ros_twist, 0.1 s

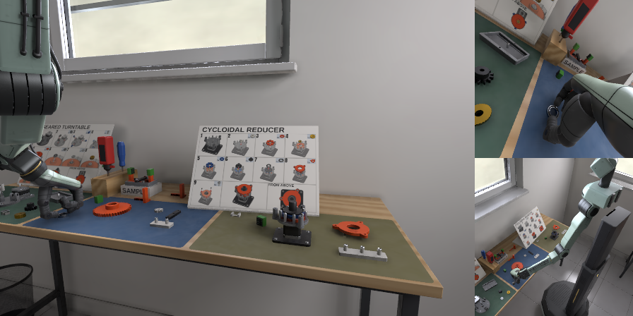R 354 447 781, 0 0 -100, 100 -10 0, 13, tips 22 33 129, 24 79 131, 8 52 89, -13 49 80. Base. Camera -147 -390 1096, 89 42 -17, 43 -90 -1

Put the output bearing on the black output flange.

twist: {linear: {x: 0.000, y: 0.000, z: 0.000}, angular: {x: 0.00, y: 0.00, z: 0.00}}
gripper: {position: 0.013}
thumb: {thumb_x: -0.001, thumb_y: 0.028, thumb_z: -0.008}
index: {index_x: 0.009, index_y: -0.027, index_z: -0.007}
middle: {middle_x: 0.000, middle_y: 0.000, middle_z: -0.011}
ring: {ring_x: 0.000, ring_y: 0.000, ring_z: -0.011}
cmd_vel: {linear: {x: 0.000, y: 0.000}, angular: {z: 0.00}}
